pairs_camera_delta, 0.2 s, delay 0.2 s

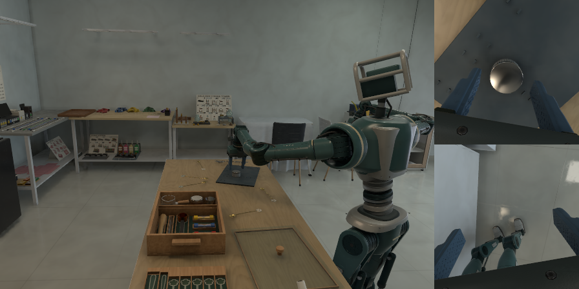R 775 -30 1812, -23 91 35, 90 6 43, 110. L 105 121 1692, -7 91 42, 96 -5 29, 62. Base. Camera 1577, 2 -97 -25

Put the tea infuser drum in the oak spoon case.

L: position x=+0 y=+28 z=+7 rotation rx=+0.1 ry=+0.0 rz=+0.0 | base forward=+0 left=+0 turn_left=+0.0
